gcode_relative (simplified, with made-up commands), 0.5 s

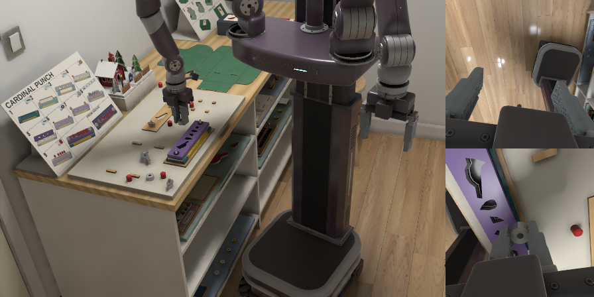R 262 -341 102, 0 0 -100, 12 -99 0, 24. L 364 423 340, 0 0 -100, 0 -100 0, 94. Base. Camera 1393 782 1048, -63 -53 -56, -60 80 -7

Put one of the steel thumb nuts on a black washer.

T1 G91 G1 X47.6 Y29.4 Z0.1 A-0.1 B-0.3 C58.9 S0.5
T2 G91 G1 X-0.1 Y0.4 Z-0.1
